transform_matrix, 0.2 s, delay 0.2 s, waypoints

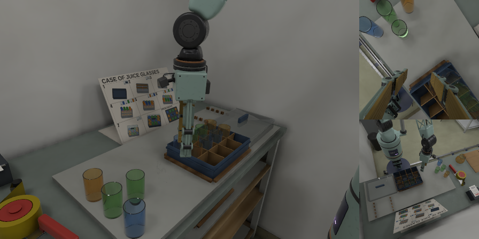R 589 257 995, 1 -2 -100, 71 -71 2, 76. Camera 202 780 1363, 57 -72 -40, -77 -64 5
matrix: 0.708 0.706 0.007 0.589 0.706 -0.708 -0.018 0.257 -0.007 0.018 -1.000 0.995; gripper: 0.076

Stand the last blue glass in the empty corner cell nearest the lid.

matrix: 0.708 0.707 0.001 0.568 0.707 -0.708 0.003 0.362 0.003 -0.001 -1.000 0.994
